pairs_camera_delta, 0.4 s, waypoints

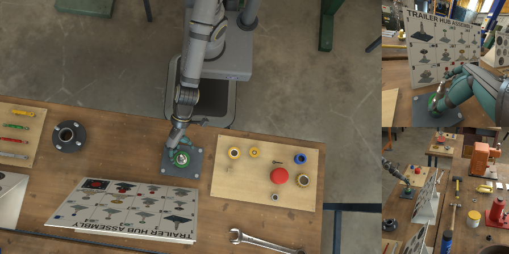R -29 90 1059, 32 63 71, -78 60 -18, 47, tips 13 -1 104, 13 79 106, 5 37 62. Base. Camera 1172, 1 -23 -97

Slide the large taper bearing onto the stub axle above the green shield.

position x=+88 y=-5 z=-88 rotation rx=-0.5 ry=+0.0 rz=-5.6 grip=+1 thumb thumb_x=-1 thumb_y=+1 thumb_z=+0 index index_x=+0 index_y=+1 index_z=+0 middle middle_x=+0 middle_y=+0 middle_z=+0 | base forward=+0 left=+0 turn_left=+0.0
